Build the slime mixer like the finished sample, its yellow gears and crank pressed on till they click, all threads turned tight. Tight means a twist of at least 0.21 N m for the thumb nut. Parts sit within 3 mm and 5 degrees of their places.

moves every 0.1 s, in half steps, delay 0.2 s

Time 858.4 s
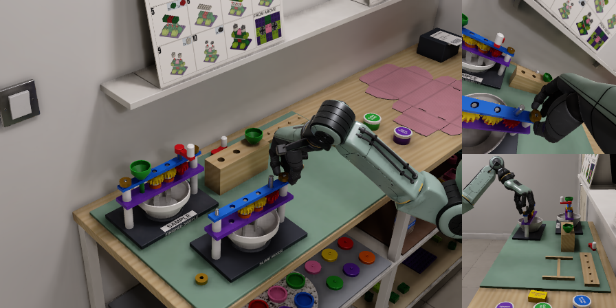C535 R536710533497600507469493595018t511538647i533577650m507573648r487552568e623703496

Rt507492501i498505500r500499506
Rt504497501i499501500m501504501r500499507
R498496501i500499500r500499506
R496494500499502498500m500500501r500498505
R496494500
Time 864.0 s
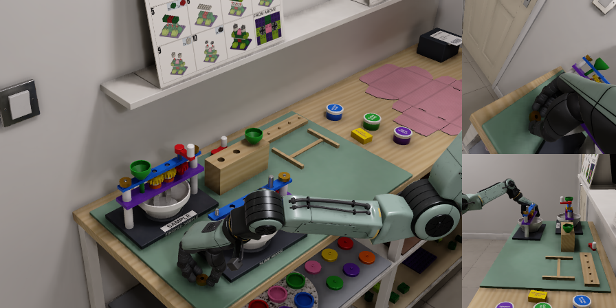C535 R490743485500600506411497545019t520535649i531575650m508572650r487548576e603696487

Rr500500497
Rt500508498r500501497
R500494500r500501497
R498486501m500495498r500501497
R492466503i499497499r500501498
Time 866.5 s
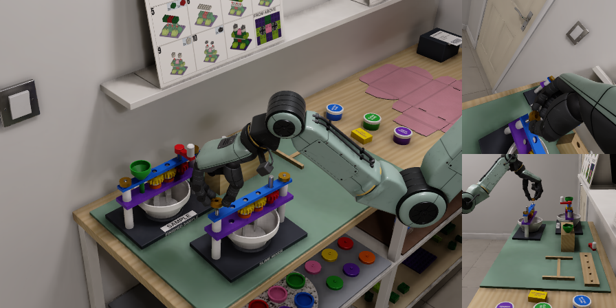C535 R497703502500600509404497528018t520536649i531575650m508571649r487552568e599694493

R501512502503500501500t499509498i499495499
R501514502
R500512500
R502510499
Rt502508498i499494498m500495498
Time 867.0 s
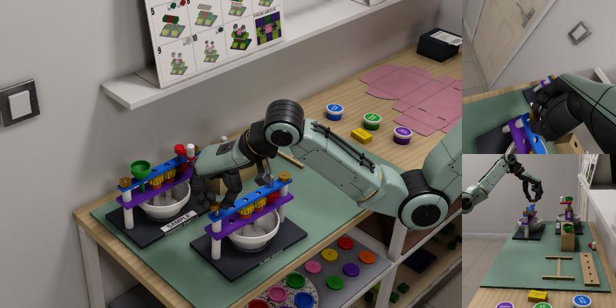C535 R497705502500599514404496528016t518538648i531575650m507570649r487552568e600694493

R500508500
hold
R500506500t504507499m500494498
R500498500
R502488499
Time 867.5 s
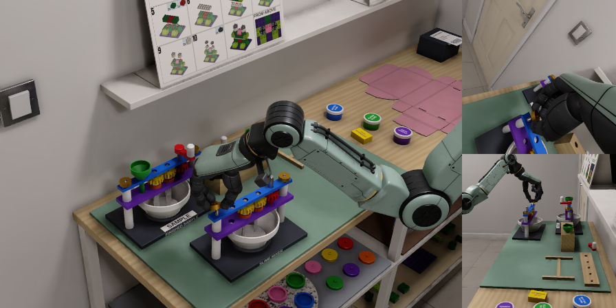C535 R497706502500599514404496528015t517538648i531574650m508570650r487552568e600694493

R502484499
R500482500
Rt501509498m500496498
R500496500
hold
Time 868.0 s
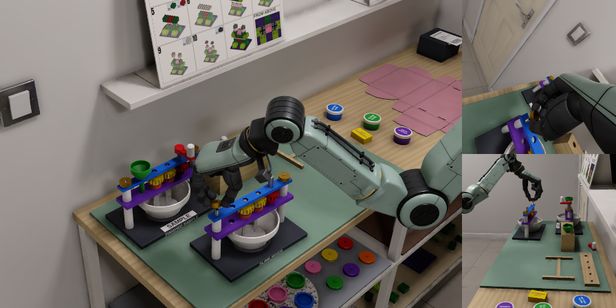C535 R497702502500599513404496528016t520537649i531574650m508569650r487552568e599694493

hold
R501500497507500500500
R501498497515500502500
R501498494521500503500
R503500493524500504500
R502502492524500504500
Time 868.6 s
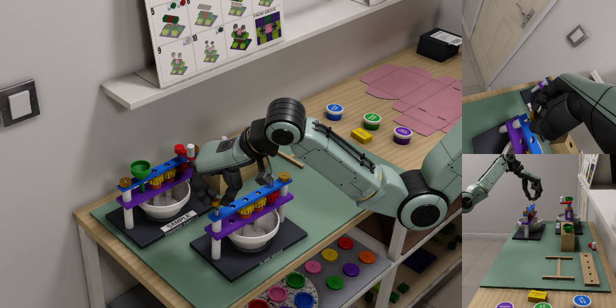C535 R497702502499598521404493528016t520537649i531574650m508569650r487552568e600694491

R501502494521500503500
R502500496518500503500
R502500496515500502500
R501500497508500502500
hold
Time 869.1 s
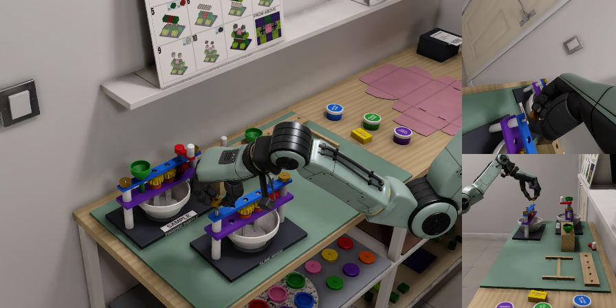C535 R497702501497592540405485526016t520537649i531574650m508569650r487552568e603695487

hold
hold
hold
R500504500506500501500
R500508500510500501500
R500510500510500501500
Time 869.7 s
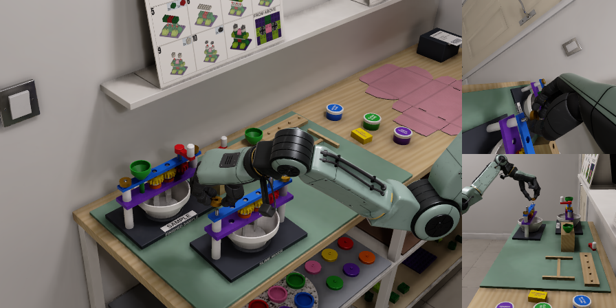C535 R497702501496591542405484525016t520537649i531574650m508569650r487552568e604696486

R500508500511500502500
R500510500508500502500
R500512500506500501500
R500514500
R500514500
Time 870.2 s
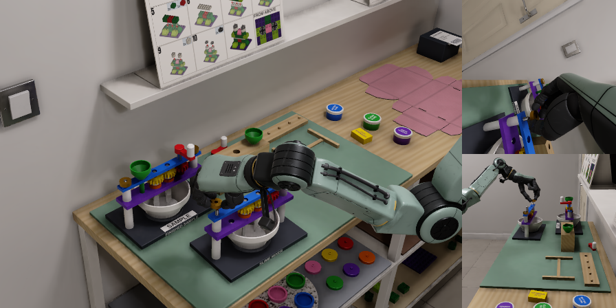C535 R497705501495586550405481524016t520537649i531574650m508569650r487552568e606697486

hold
R500510500
hold
hold
R498506501
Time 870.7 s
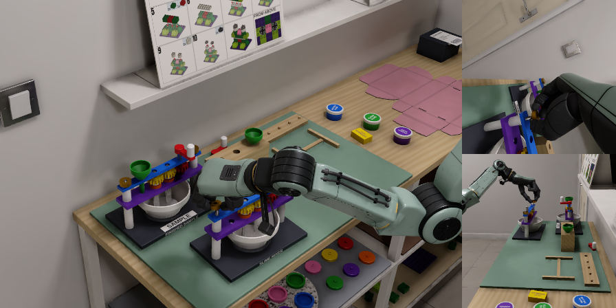C535 R497706501494586551405480524015t518538648i531574650m508570650r487552568e606697486

hold
R497504499
R499504498t504508498m500494497
R501506497
R502506496
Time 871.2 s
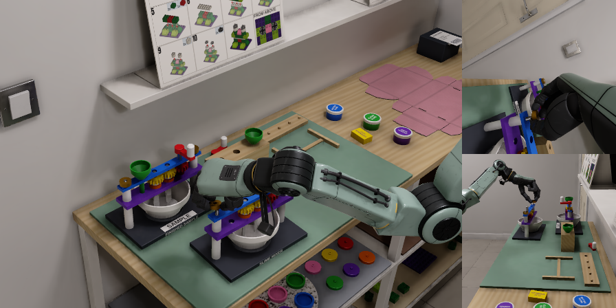C535 R497706501495586551405480524015t518538649i531574650m508570650r487552568e606697486

R503506498
R504506500
R504506502t505507498m500493496
hold
R499506503
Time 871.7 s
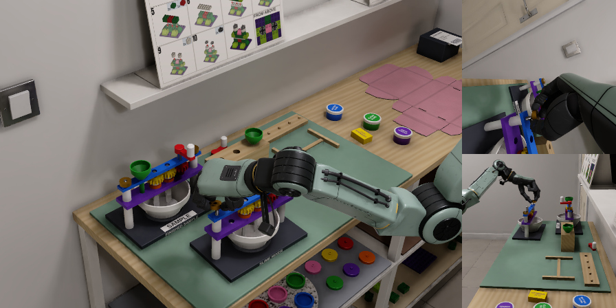C535 R497706501494586551405480524015t518539648i531575650m508570650r487552568e607697486

hold
R498506501
R497506499
hold
R501508497
